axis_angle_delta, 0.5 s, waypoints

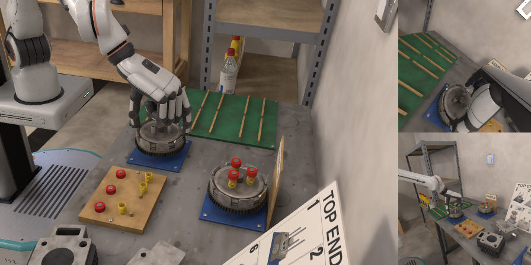R 603 -308 889, 2 -1 -100, 100 -3 2, 75, tips 21 1 177, 21 133 178, 9 62 105, -14 57 94, -30 55 85. Camera 804 -1033 1374, -12 82 -56, 98 17 5

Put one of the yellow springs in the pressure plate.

position: 0.6 -8.6 2.4; rotation: 0.01 -0.10 0.99 12.7; gripper: 4.3; thumb: 0.0 2.2 -0.4; index: 0.0 -2.4 -0.9; middle: 0.0 0.0 0.0; ring: 0.0 0.0 0.0; little: 0.0 0.0 0.0
